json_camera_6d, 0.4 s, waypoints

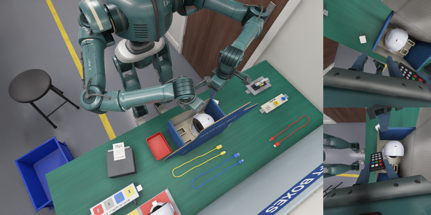R 122 -20 736, 26 17 95, 70 64 -31, 39. L 243 -71 779, 2 49 87, -71 62 -33, 56. Base. Camera 897, 2 -44 -90
{"right": {"position": [0.122, -0.020, 0.736], "rotation": [0.665, -0.745, -0.048, 0.700, 0.645, -0.307], "gripper": 0.039}, "left": {"position": [0.243, -0.071, 0.779], "rotation": [0.701, 0.614, -0.363, -0.713, 0.620, -0.328], "gripper": 0.056}, "base": [0.000, 0.000, 0.000]}

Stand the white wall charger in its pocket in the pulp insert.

{"right": {"position": [0.123, 0.015, 0.729], "rotation": [0.295, -0.921, 0.256, 0.954, 0.269, -0.130], "gripper": 0.033}, "left": {"position": [0.262, -0.067, 0.802], "rotation": [0.227, 0.769, -0.598, -0.974, 0.188, -0.128], "gripper": 0.056}, "base": [0.000, 0.000, 0.000]}
